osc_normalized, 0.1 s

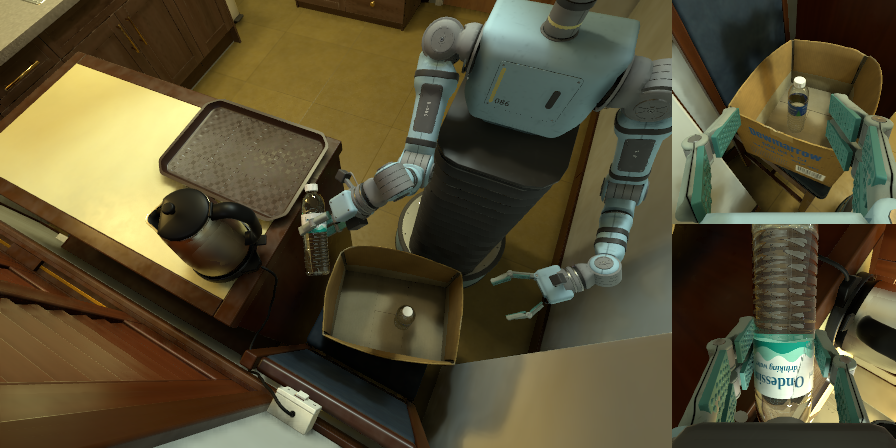R 527 -320 1029, 44 -63 -65, 56 -37 74, 54. L 426 160 815, 57 -71 -41, -78 -62 0, 83. Camera 755 -72 1720, -34 -27 -90, -45 89 -10

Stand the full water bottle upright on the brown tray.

[-0.066, -0.078, 0.130, -0.113, 0.048, 0.005, 0.21, 0.000, 0.000, 0.000, 0.000, 0.000, 0.000, -0.39]
